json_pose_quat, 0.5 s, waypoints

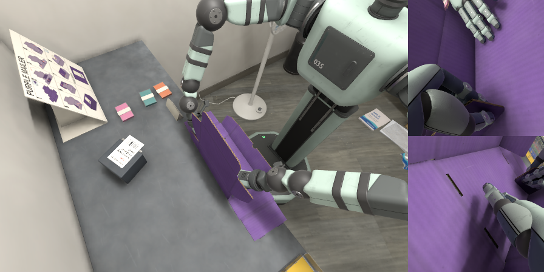R 469 -133 770, 0 0 -100, -8 100 0, 25, tips 46 87 62, 23 121 81, 3 130 84, -15 122 82. L 481 79 810, 14 3 -99, -48 87 -4, 0, tips 12 -30 104, 17 -41 105, 3 -41 105, -10 -42 102. Base. Camera 689 197 1510, -27 -43 -86, -85 53 0
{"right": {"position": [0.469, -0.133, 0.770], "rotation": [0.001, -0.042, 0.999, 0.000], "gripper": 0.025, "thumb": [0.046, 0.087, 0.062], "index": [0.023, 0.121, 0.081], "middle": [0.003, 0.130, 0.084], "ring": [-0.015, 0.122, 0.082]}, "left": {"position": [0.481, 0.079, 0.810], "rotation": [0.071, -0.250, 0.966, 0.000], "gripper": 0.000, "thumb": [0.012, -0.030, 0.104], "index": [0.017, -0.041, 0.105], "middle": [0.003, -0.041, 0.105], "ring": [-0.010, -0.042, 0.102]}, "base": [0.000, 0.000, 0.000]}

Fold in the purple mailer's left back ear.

{"right": {"position": [0.467, -0.139, 0.756], "rotation": [-0.009, -0.037, 0.998, -0.041], "gripper": 0.011, "middle": [0.003, 0.101, 0.106], "ring": [-0.015, 0.121, 0.082]}, "left": {"position": [0.482, 0.079, 0.785], "rotation": [0.067, -0.256, 0.964, 0.001], "thumb": [0.016, -0.044, 0.100], "index": [0.017, -0.037, 0.103], "middle": [0.003, -0.037, 0.104], "ring": [-0.010, -0.040, 0.101]}}
